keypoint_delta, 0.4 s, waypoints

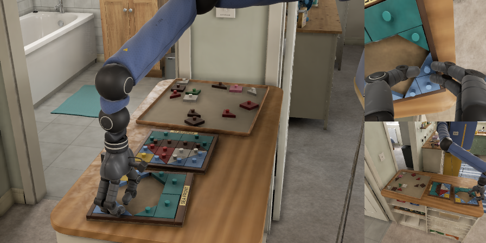R -177 750 1093, 0 100 0, -48 0 -88, 22, tips 0 -23 159, 15 21 160, -15 21 160. Base. Camera 777, -1 42 91, 100 2 0

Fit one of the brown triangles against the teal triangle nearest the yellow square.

R506474520502500504499500495t500499499i500501500m500501500 B500500500
